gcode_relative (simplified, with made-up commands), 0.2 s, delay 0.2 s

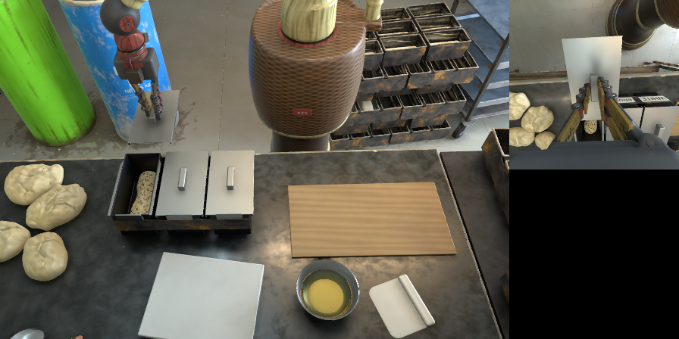R 374 -395 165, 0 1 -100, -10 100 1, 15. Camera 1139 -6 946, -60 -10 -80, -11 99 -4

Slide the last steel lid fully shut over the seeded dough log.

G91 G1 X-1.5 Y-4.1 Z-4.5 A0.0 B0.0 C0.0 S0.0
